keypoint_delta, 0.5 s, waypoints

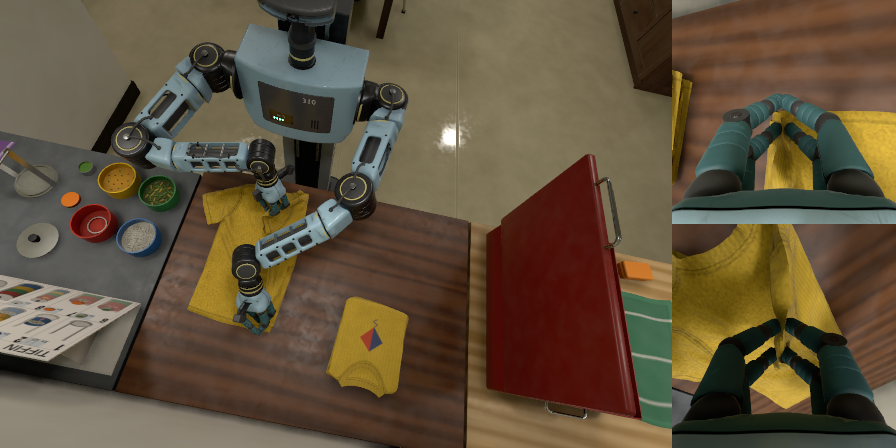R -94 903 414, 10 98 -18, 72 -19 -67, 0, tips 18 -8 131, 19 7 132, -19 2 130, -19 -13 130. L -118 938 77, 9 81 -57, -95 23 19, 0, tips 19 3 132, 19 -7 133, -19 -9 133, -19 8 132. Base. Camera 1783, 9 92 38, 99 -10 0

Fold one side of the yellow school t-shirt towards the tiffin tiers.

R468564511511499493502497486t500526484i500460469m500468474r500535477 L479526506512496495511493496t500473482i500541467m500541469r500462471
